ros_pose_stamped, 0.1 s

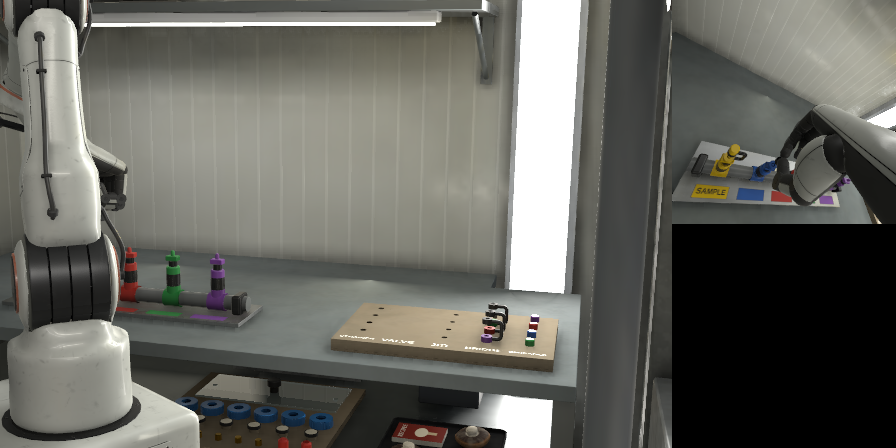R 357 487 148, 0 0 -100, 98 18 0, 0, tips 25 54 155, 26 77 157, 9 62 106, -14 57 94, -30 55 85. Base. Camera -445 -993 472, 69 70 -19, 71 -70 1
pose: {position: {x: 0.3573, y: 0.4869, z: 0.1484}, orientation: {x: 0.641, y: 0.768, z: -0.001, w: 0.001}}
gripper: {position: 0.0000}
thumb: {thumb_x: 0.0246, thumb_y: 0.0538, thumb_z: 0.1550}
index: {index_x: 0.0262, index_y: 0.0769, index_z: 0.1574}
middle: {middle_x: 0.0092, middle_y: 0.0616, middle_z: 0.1057}
ring: {ring_x: -0.0140, ring_y: 0.0574, ring_z: 0.0937}
little: {little_x: -0.0304, little_y: 0.0553, little_z: 0.0846}
base: {forward: 0.0000, left: 0.0000, turn_left: 0.000}

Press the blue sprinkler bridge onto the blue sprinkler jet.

pose: {position: {x: 0.3574, y: 0.4868, z: 0.1480}, orientation: {x: 0.641, y: 0.767, z: -0.001, w: 0.001}}
thumb: {thumb_x: 0.0247, thumb_y: 0.0583, thumb_z: 0.1545}
index: {index_x: 0.0263, index_y: 0.0745, index_z: 0.1572}
middle: {middle_x: 0.0091, middle_y: 0.0617, middle_z: 0.1059}
ring: {ring_x: -0.0141, ring_y: 0.0574, ring_z: 0.0938}
little: {little_x: -0.0303, little_y: 0.0557, little_z: 0.0852}
base: {forward: -0.0002, left: 0.0000, turn_left: 0.000}
